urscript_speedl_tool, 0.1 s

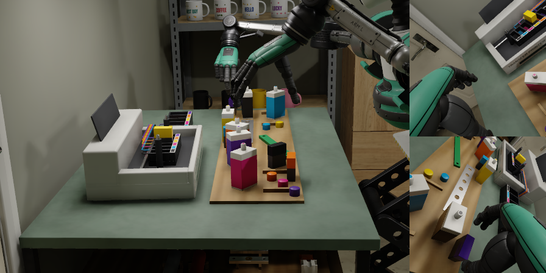R 77 425 1936, 1 100 1, -21 1 -98, 63, tips 15 8 124, 24 86 126, 6 86 125, -10 40 66, -22 39 59. L 114 280 1160, 0 100 0, 100 0 -9, 96, tips 15 12 123, 21 -106 124, 4 -106 125, -13 -107 122, -28 -104 102. Base. Camera 528, -1 29 96, 100 4 0

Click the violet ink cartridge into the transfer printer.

speedl(in_tool([-0.023, 0.002, 0.086, 0.00, 0.00, 0.00]), a=5) # right
rq_move(105) # right
set_thumb([0.000, 0.059, 0.000]) # right
set_index([0.000, -0.039, -0.010]) # right
set_middle([0.000, -0.050, 0.000]) # right
set_ring([0.000, 0.000, 0.000]) # right
set_little([0.000, 0.000, 0.000]) # right
speedl(in_tool([0.000, 0.000, 0.000, 0.00, 0.00, 0.00]), a=5) # left
rq_move(0) # left
set_thumb([0.000, 0.000, 0.000]) # left
set_index([0.000, 0.000, 0.000]) # left
set_middle([0.000, 0.000, 0.000]) # left
set_ring([0.000, 0.000, 0.000]) # left
set_little([0.000, 0.000, 0.000]) # left
set_base([0.000, 0.000, 0.00])
